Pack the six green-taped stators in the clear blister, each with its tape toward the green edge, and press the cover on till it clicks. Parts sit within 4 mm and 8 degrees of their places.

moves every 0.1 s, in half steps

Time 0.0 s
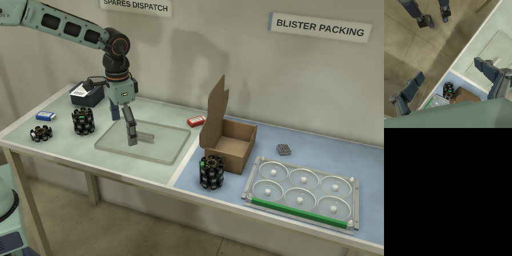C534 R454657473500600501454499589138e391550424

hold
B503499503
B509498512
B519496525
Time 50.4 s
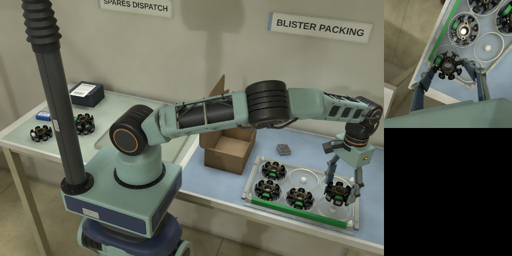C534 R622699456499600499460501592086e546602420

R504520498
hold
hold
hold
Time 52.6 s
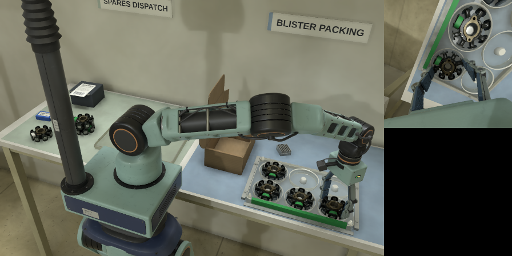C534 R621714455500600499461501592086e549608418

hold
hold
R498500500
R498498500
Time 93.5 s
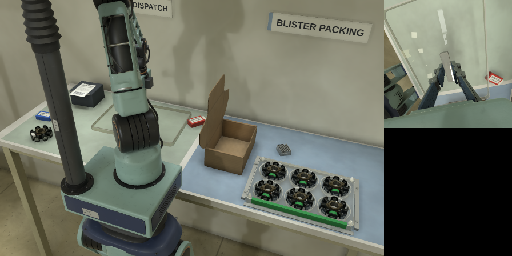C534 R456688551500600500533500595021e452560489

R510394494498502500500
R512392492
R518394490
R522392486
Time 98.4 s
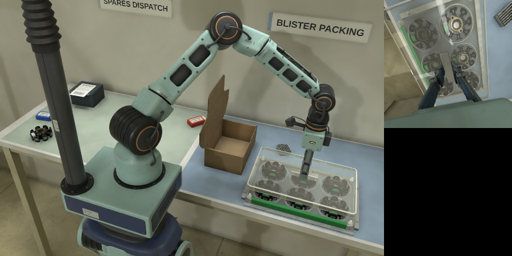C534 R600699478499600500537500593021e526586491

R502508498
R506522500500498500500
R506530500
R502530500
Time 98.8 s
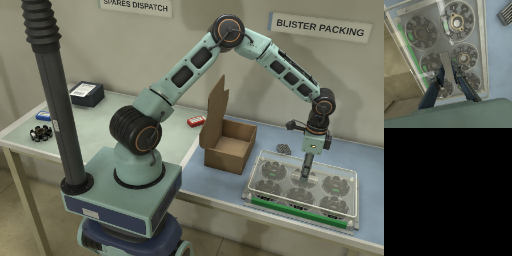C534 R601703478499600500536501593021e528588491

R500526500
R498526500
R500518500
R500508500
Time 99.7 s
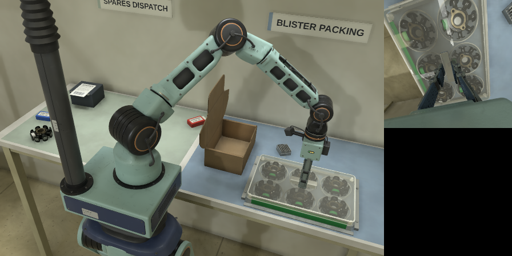C534 R601708478500600500536500593021e530591491

R500526500
R498530500
R498534500
R500536502
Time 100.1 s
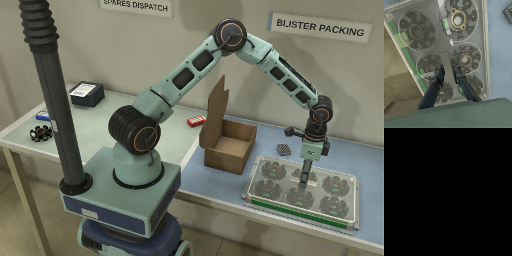C534 R601709477500600500536500593021e530591491

R500538502
hold
hold
R500526500
R500516500
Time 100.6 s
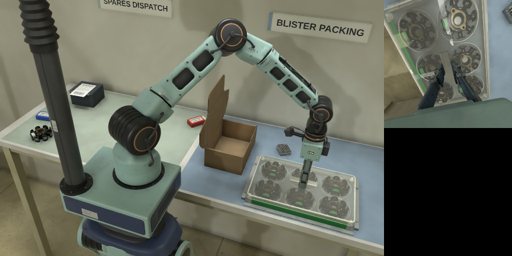C534 R601709477500600500536500593021e530591491

R500508500
R500502500
R500498500
R500496500
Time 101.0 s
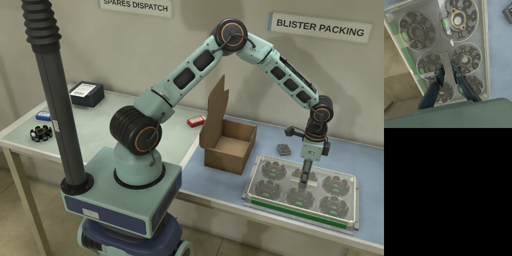C534 R601709477500600500536500593021e530590491

hold
hold
R500498500500500500530
R500498500500500500540
R500488500498500500540
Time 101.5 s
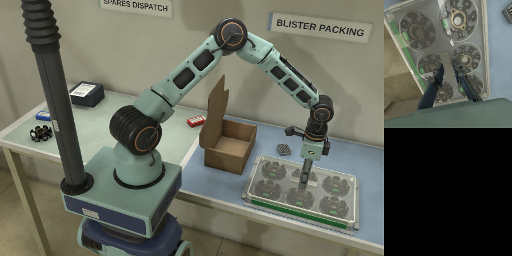C534 R601708477500600500536500593034e530590491

R500476502498500500540e490494508
R500458502500500500540
R500446500500500500536
R500434500
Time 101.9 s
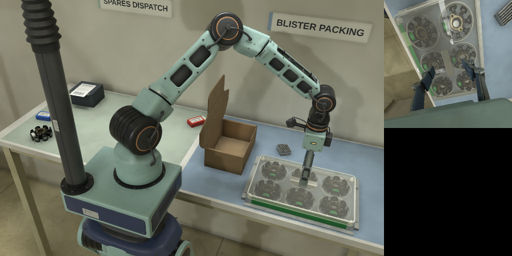C534 R601700478500600500536500593082e527586491

R500426500
R500430500
R500440498
R500458500
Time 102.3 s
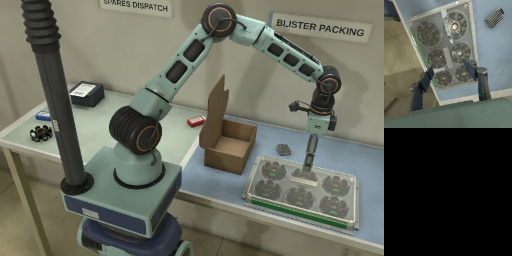C534 R601684478500600500536500593090e522580489

R500472500
R500486500
hold
hold
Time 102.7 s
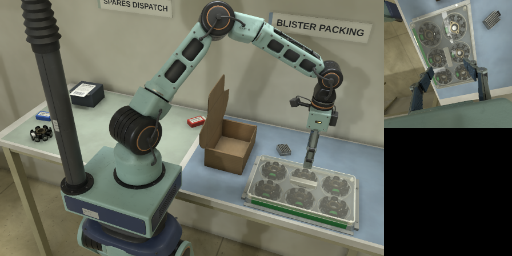C534 R601681478500600500536500593090e521578488

hold
hold
hold
hold
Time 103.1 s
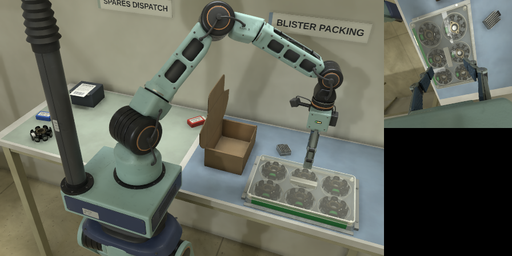C534 R601681478500600500536500593090e521578488

hold
hold
hold
hold
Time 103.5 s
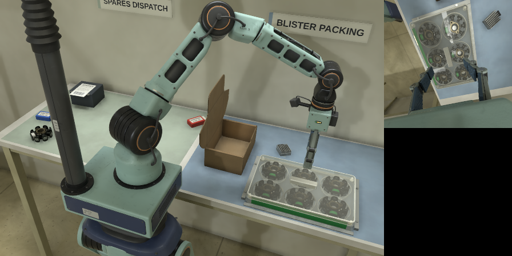C534 R601681478500600500536500593090e521578488

done
